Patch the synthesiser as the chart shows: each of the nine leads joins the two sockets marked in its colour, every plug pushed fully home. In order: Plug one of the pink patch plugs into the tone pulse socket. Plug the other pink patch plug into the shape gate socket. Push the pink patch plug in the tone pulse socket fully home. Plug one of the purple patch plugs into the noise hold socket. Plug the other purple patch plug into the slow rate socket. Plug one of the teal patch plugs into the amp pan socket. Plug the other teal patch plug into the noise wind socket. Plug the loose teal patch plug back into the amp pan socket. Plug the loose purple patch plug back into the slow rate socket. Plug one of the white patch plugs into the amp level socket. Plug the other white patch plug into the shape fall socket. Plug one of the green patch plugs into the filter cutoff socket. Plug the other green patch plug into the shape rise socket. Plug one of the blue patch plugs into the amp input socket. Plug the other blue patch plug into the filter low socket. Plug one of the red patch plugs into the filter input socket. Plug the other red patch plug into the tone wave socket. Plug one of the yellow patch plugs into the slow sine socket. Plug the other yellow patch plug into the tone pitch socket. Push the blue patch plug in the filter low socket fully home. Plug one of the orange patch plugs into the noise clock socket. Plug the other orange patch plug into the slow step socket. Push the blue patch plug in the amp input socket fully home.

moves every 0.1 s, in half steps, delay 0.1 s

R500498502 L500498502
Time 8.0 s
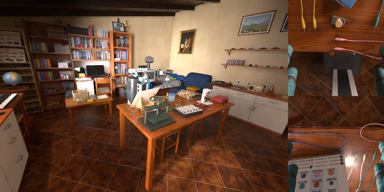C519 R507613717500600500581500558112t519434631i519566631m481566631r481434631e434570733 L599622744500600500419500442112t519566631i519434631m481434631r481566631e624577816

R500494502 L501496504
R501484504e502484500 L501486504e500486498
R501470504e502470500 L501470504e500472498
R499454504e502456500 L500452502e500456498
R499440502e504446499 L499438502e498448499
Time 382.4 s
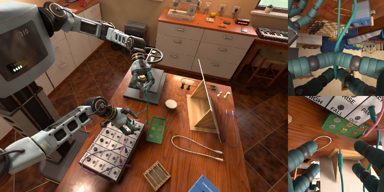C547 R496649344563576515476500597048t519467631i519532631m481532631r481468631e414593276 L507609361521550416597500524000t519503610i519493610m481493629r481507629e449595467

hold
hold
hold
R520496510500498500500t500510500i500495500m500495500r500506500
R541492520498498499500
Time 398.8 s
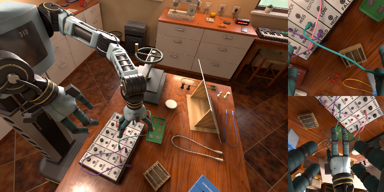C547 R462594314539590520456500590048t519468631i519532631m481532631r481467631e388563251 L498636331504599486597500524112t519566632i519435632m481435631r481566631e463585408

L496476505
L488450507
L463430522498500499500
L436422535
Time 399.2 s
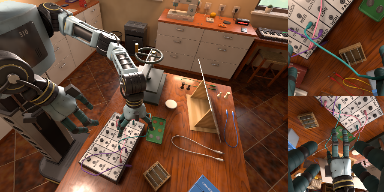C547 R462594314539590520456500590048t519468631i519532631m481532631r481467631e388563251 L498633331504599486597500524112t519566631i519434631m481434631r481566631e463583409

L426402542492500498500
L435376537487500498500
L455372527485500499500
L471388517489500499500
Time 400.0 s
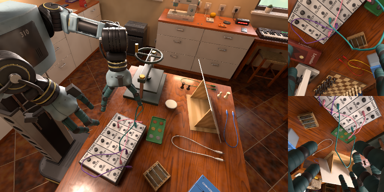C547 R462594314539590520456500590048t519468631i519532631m481532631r481467631e388563251 L485603338505597475597501524112t519564632i519434631m481434631r481566631e468577422

Lt500499500
hold
hold
hold
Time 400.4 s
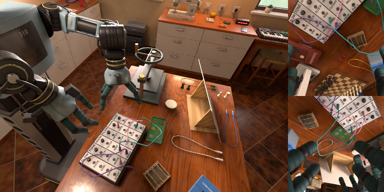C547 R462594314539590520456500590048t519468631i519532631m481532631r481467631e388563251 L484602338506597476597500524112t519566631i519434631m481434631r481566631e468577422

hold
L495490547495490497500t500487500i500512499m500512500r500488500
L493482592489482495500
L491474632483476494500t500488500i500510500m500511500r500489500
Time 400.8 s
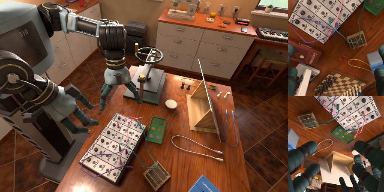C547 R462594314539590520456500590048t519468631i519532631m481532631r481467631e388563251 L484602339507597475597500525110t519562631i519437632m481436631r481564631e468577423

L489472644481474493500t500489500i500511500m500511500r500489500
L487472645481472493500t500488494i500512498m500511500r500489500
L487474636483472494500t500488489i500511495m500511495r500489495
R498500499 L487478616487476496500t500483482i500512487m500511489r500489489
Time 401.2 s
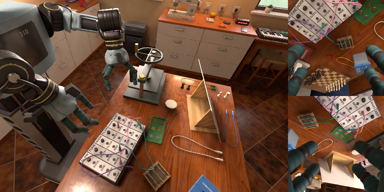C547 R462594314539590520455500590048t519468631i519532631m481532631r481467631e388563251 L483597361515593466592499539077t519545630i519452631m481451632r481549632e465580448

L491482591490482497500t500486485i500516483m500517482r500483482
L494490557t500490489i500514485m500514484r500486484
Lt500492495i500510489m500511488r500489488
Lt500491497i500508493m500508492r500492492
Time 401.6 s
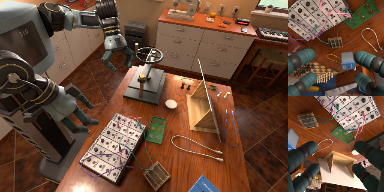C547 R462594314539590520455500590048t519468631i519532631m481532631r481467631e388563251 L481594378522590462587500550042t519527611i519469616m481469617r481531617e456579466

Lt500497499i500508496m500508496r500492496
Lt500499500i500501500m500501500r500499500
L497498501t500494498i500506497m500506497r500494497
Lt500497500i500505499m500505499r500495499
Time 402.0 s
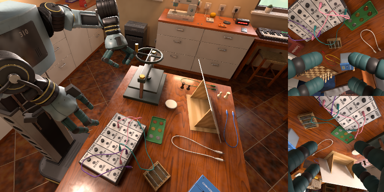C547 R462594314539590520456500590048t519468631i519532631m481532631r481467631e388563251 L482594379522590462586500550028t519521609i519477610m481477610r481523610e456579467

Lt500495497i500510495m500510495r500490495
L498498499t500501501i500502501m500502501r500498501
Lm500500501r500500501
Li500498502
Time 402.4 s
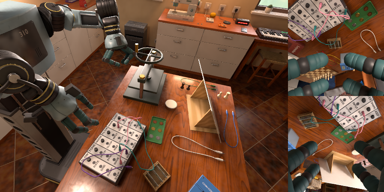C547 R462594314539590520456500590048t519468631i519532631m481532631r481467631e388563251 L482594379522590462586500550016t519516607i519484607m481484607r481516607e456579466

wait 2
Lt500502503i500498503m500498503r500502503
Lt500512513i500488513m500488513r500512513
Lt500527521i500470522m500471522r500529522
Lt500537518i500459519m500460519r500541519
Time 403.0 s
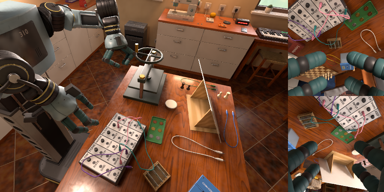C547 R462594314539590520456500590048t519468631i519532631m481532631r481467631e388563251 L482594379522590462586500550026t519522614i519479613m481479613r481521613e456579466

Lt500535508i500464510m500464510r500536510
Lt500521501i500480502m500480502r500520502
Lt500509499i500490499m500489499r500511499
hold
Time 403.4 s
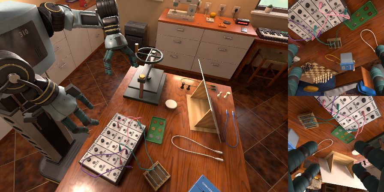C547 R462594314539590520456500590048t519468631i519532631m481532631r481467631e388563251 L482594379522590462586500550109t519563631i519438632m481439632r481561632e456579466

Lt500501500
Rt500498501i500502501m500502501r500499501 Lr500501500
Rt500490502i500510502m500510502r500491502 Li500499500
Rt500479502i500522502m500522502r500478502
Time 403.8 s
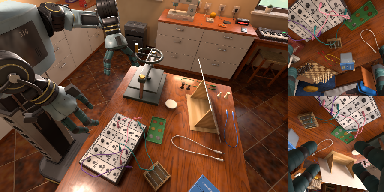C547 R462594314539590520456500590051t519466632i519533632m481533631r481467631e388563251 L482594379522590462586500550112t518566631i519434631m481434631r481566631e456579466

Rt500473500i500529500m500529500r500471500
Rt500477498i500525498m500525498r500475498
hold
hold
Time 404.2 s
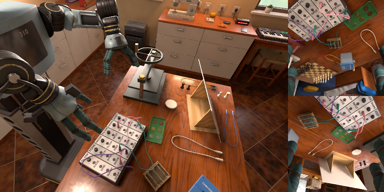C547 R462594314539590520456500590108t518437632i519562632m481561632r481438632e388563251 L482594379522590462586500550112t518566631i519434631m481434631r481566631e456579466

Rt500498499m500503499
hold
Rt500511500i500489500m500488500r500511500 Lt500488500i500512500m500512500r500488500
Rt500512500
Rt500511500i500489500m500489500r500511500 Lt500489500i500511500m500511500r500489500
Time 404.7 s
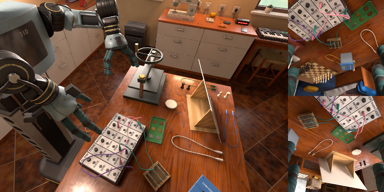C547 R462594314539590520456500590104t518440632i519561632m481560632r481440632e388563251 L482594379522590462586500550104t518559632i519439632m481440632r481561632e456579466

Rt500510499i500490499m500490499r500510499 Lt500489499i500510499m500511499r500490499
Rt500511498i500490499m500489498r500510499 Lt500489500i500510500m500511500r500489500
Rt500511493i500490497m500489494r500511496 Lt500489500i500510500m500512500r500489500
Rt500515485i500488488m500486486r500512488 Lt500488500i500511500m500512500r500489500
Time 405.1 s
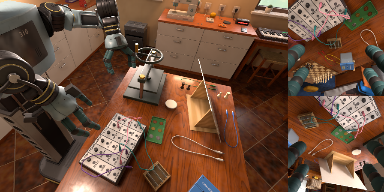C547 R462594314539590520456500590077t519455630i519548631m481546630r481453631e388563251 L482594379522590462586500550077t519545631i519452631m481453631r481548631e456579466

Rt500515483i500484483m500484483r500517482 Lt500488500i500511500m500512500r500489500
Rt500512487i500485484m500487486r500514485 Lt500495500i500511500m500510500r500489500
Rt500509491i500489488m500491489r500511488 Lt500496500i500504500m500505500r500496500
Rt500509496i500491492m500492494r500508493 Li500505500m500503500r500495500
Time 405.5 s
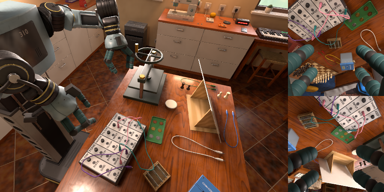C547 R462594314539590520456500590041t519472612i519530615m481529614r481470615e388563251 L482594379522590462586500550054t519534631i519464632m481466631r481535631e456579466

Rt500509498i500492496m500492497r500508496 Lt500496499i500505499m500505499r500495499
Ri500492498r500508498 Lt500489498i500516497m500516497r500483497
Ri500497499m500495499r500503499 Lt500500501i500501500m500501500r500499500
Rt500502499i500497498m500497498r500503498 Lt500503501m500496501
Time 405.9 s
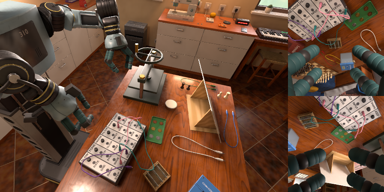C547 R462594314539590520456500590023t519482609i519521610m481521610r481479610e388563251 L482594379522590462586500550037t519527630i519473630m481475630r481526630e456579466

Rt500499500i500498500m500498500r500502500 Li500494501
Rt500499500i500498500m500499500r500502500
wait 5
R496498498
hold
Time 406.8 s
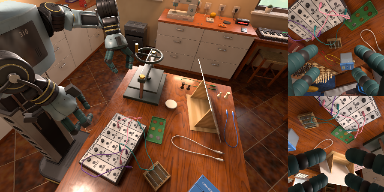C547 R462594314539590520456500590020t519482609i519518609m481519609r481482609e388563251 L482594379522590462586500550047t519532631i519468631m481468631r481531631e456579466

hold
hold
R497500501
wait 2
B502499504
B507494516
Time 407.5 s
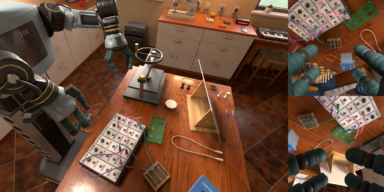C547 R462594314539590520455500590020t519482609i519518609m481519609r481482609e388563250 L482594379522590462586500550047t519532631i519468631m481468631r481531631e456579466

B514488533
B521483548
B527479560
B530476567
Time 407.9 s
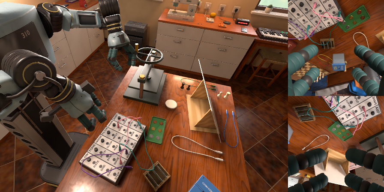C547 R473593318537590524446500584020t519482609i519518609m481519609r481482609e403563247 L485593384526590465581500559047t519532631i519468631m481468631r481531631e452579468

B531476569
B530477566
B526480558
B520484546
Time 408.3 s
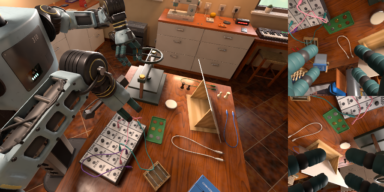C547 R493594326531590531431500572020t519482609i519518609m481518609r481482609e438563244 L492594394532590471567500574048t519532631i519468631m481468631r481531631e442579470

B513490530
B506495513
hold
hold
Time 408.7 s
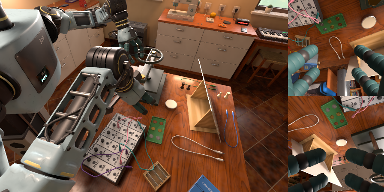C547 R500594331529590533425500567020t519482609i519518609m481518609r481482609e455563245 L494594399534590473562500579048t519532631i519468631m481468631r481531631e437579471

hold
hold
hold
R514524489491476505500
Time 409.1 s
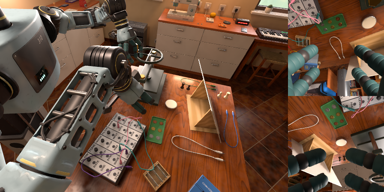C547 R500594331529590533425500567020t519482609i519518609m481518609r481482609e454563245 L494594399534590473562500579048t519532631i519468631m481468631r481531631e438579471

R526548479483452507500
R538568472477432511500
R542576469475426510500
R544578470473424509500
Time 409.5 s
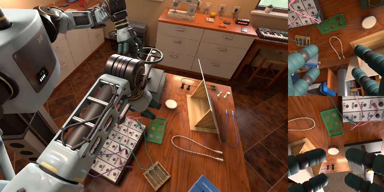C547 R504602328516594530410501544020t519482609i519518609m481518609r481482609e456565246 L494594399534590473562500579048t519532631i519468631m481468631r481531631e438579471

R543578472472426506500
R541576471471426504500
R540576473471426499500
R539576470471426495500e530512539
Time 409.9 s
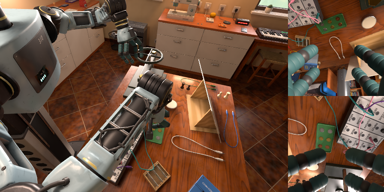C547 R511615323501598519400500502020t519482609i519518609m481518609r481482609e462569252 L494594399534590473562500579048t519532631i519468631m481468631r481531631e438579471

R538578472472428493500e528508538
R532586476475438492500
R525594481481452493500
R514606489487472496500
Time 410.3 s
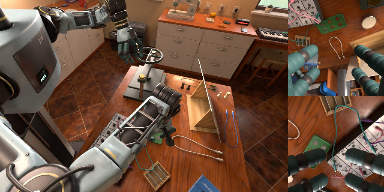C547 R518629318498600504407500463020t519482609i519518609m481518609r481482609e466571259 L494594399534590473562500579048t519532631i519468631m481468631r481531631e438579471

R505616494493486496500
R499622497
R496622498
R497604501
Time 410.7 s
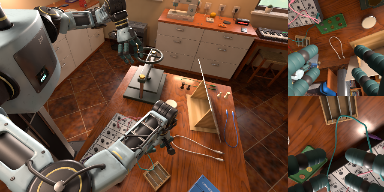C547 R519649317499600499411499454020t519482609i519518609m481518609r481482609e468578262 L494594399534590473562500579048t519532631i519468631m481468631r481531631e438579470

R497582501
R497548501
hold
R497506501
